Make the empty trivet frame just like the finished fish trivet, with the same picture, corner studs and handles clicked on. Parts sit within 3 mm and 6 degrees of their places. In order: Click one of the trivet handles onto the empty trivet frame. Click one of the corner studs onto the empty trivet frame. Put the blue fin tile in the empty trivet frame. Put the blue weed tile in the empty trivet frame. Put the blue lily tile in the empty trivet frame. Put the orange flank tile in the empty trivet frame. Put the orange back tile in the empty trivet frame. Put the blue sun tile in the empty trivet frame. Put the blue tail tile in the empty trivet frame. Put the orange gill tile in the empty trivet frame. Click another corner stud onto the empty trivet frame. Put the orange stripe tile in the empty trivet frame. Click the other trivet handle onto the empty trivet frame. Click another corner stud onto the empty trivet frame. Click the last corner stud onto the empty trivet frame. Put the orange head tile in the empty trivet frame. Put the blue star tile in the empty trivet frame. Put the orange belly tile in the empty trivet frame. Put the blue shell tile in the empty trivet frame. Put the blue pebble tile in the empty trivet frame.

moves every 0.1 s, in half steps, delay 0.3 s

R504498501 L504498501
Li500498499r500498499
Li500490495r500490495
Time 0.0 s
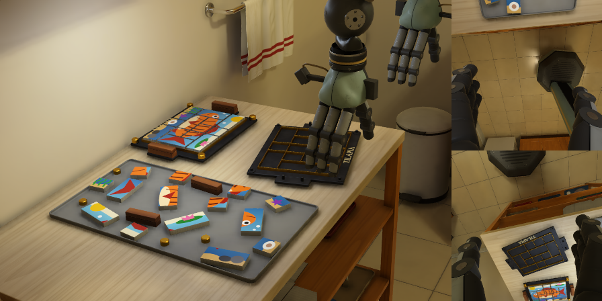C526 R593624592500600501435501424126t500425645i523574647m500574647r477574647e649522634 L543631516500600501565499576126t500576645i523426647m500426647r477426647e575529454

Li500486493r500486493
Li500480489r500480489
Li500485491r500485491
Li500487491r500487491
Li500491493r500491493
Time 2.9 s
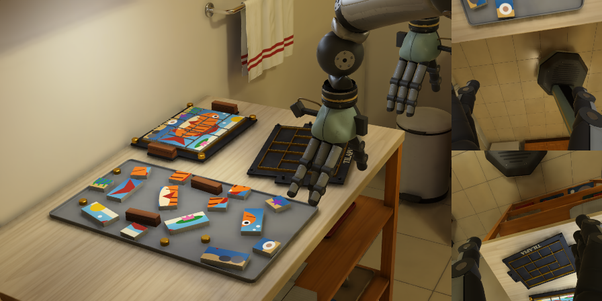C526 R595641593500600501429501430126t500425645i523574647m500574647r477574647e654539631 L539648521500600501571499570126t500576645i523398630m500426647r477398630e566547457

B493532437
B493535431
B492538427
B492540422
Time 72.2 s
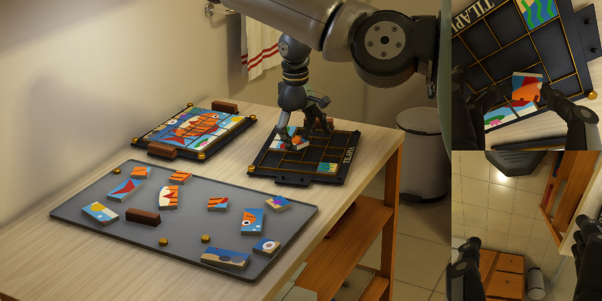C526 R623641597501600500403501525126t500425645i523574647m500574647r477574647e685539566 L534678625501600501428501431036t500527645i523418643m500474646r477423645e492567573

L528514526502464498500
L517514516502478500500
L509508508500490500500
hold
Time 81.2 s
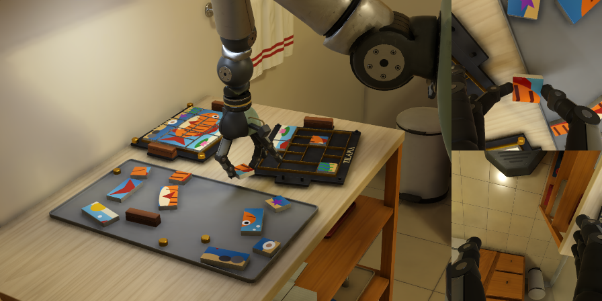C526 R623641598501600500403501525126t500425645i523574647m500574647r477574647e685539566 L499678593501600501413501450036t500528645i523413641m500475646r477422645e493542548

L544496556500576500500e521510557
L543496553500574498500e530506557
L544496554502574498500
L544496556502574500500
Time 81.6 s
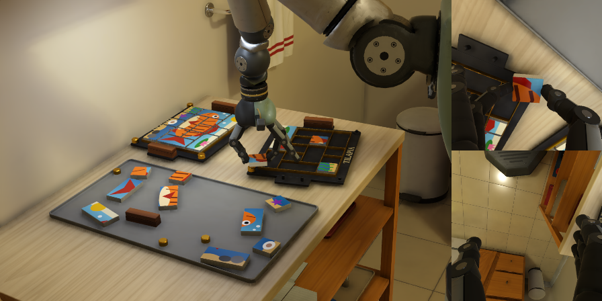C526 R623641598501600500403501525126t500425645i523574647m500574647r477574647e685539566 L510678607501600500401501512036t500528645i523413641m500475646r477422645e498544563

L544496556500574500500
L542498555500574500500e535512552
L543498553500576500500e524520545
L543496553502574500500e521524541
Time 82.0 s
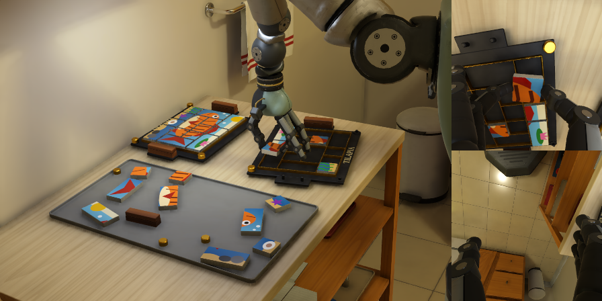C526 R623641598501600500403501525126t500425645i523574647m500574647r477574647e685539566 L519678619501600499423501563036t500528645i523413641m500475646r477422645e506544575

L543496553502576498500e521526539
L541496551500576498500e521526537
L536496544500572500500e518528534
L528506534502562500500e522522533
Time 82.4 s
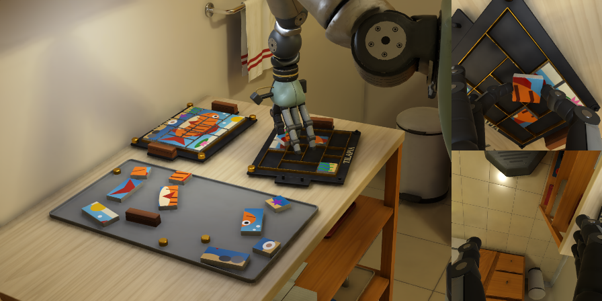C526 R623641598501600500403501525126t500425645i523574647m500574647r477574647e685539566 L529678632500600499470501595036t500528645i523413641m500475646r477422645e511549584

L520514524502548500500e521520529
L513514515500532500500e512524523
L509512506500516500500e503522515
L504506501502508500500e500512508
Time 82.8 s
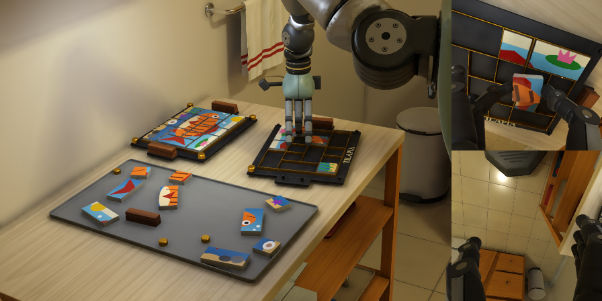C526 R623641598501600500403501525126t500425645i523574647m500574647r477574647e685539566 L536679641500600499519501598036t500528645i523413641m500475646r477422645e516553590

hold
hold
hold
hold
